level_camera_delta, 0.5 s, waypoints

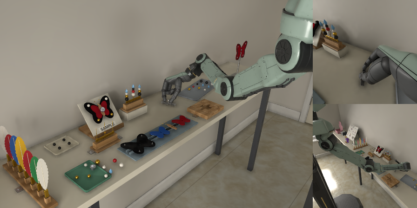R 80 667 1380, -26 85 -46, -86 1 51, 5, tips 21 39 149, 21 73 150, 8 52 90, -13 48 80. Base. Camera 694, 1 45 89, 100 -3 0

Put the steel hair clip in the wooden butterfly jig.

R500504499500500500495t498506500i501493500m500500500r500500500 B500500500
